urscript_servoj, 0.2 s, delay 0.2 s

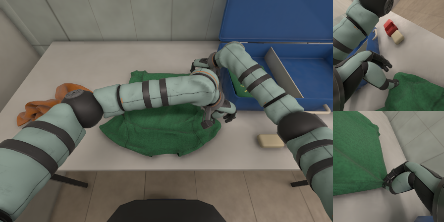R joints 64 33 -31 66 81 -68 -2, 685 -136 25, 10 4 -99, 70 71 10, 0, tips 14 37 103, 18 48 105, 3 43 103. L joints 82 13 -65 87 82 -69 26, 436 -187 56, 0 -3 -100, -18 98 -3, 34, tips 12 -16 104, 18 -62 105, 3 -62 105. Torso joints 173. Base. Head 0 44. Camera 187 -1 495, 55 0 -84, 0 -100 0
servoj([1.1103, 0.5809, -0.5477, 1.1541, 1.4078, -1.1869, -0.0304]) # right
rq_move(255) # right
set_thumb([0.014, 0.037, 0.103]) # right
set_index([0.018, 0.048, 0.105]) # right
set_middle([0.003, 0.043, 0.103]) # right
servoj([1.4321, 0.2312, -1.1327, 1.5246, 1.4369, -1.2004, 0.4595]) # left
rq_move(149) # left
set_thumb([0.012, -0.016, 0.104]) # left
set_index([0.018, -0.062, 0.105]) # left
set_middle([0.003, -0.062, 0.105]) # left
set_torso([0.173])
set_base([0.000, 0.000, 0.0000])
set_head([-0.0016, 0.7687])

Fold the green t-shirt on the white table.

set_thumb([0.015, 0.047, 0.098]) # right
set_index([0.017, 0.038, 0.101]) # right
servoj([1.3949, 0.1892, -1.1526, 1.4500, 1.3944, -1.1492, 0.3994]) # left
rq_move(148) # left
set_index([0.018, -0.063, 0.105]) # left
set_base([0.000, 0.000, 0.0001])
